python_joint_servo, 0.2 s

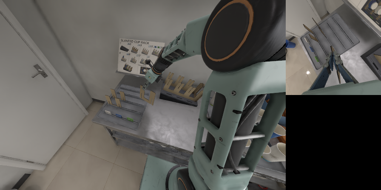R joints -26 20 -3 105 29 43 -65, 483 292 1110, 11 40 -91, 93 -35 -4, 3. Torso joints 434. Base. Head 17 47. Camera -4 158 1570, 65 20 -73, 29 -96 0
arm.servo_j([-0.450, 0.341, -0.053, 1.837, 0.514, 0.758, -1.140])
arm.gripper.move(0.003)
torso.move(0.434)
base.move(0.000, 0.000, 0.000)
head.move(0.297, 0.819)

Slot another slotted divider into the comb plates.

arm.servo_j([-0.385, 0.320, -0.106, 1.782, 0.509, 0.840, -1.072])
arm.gripper.move(0.000)
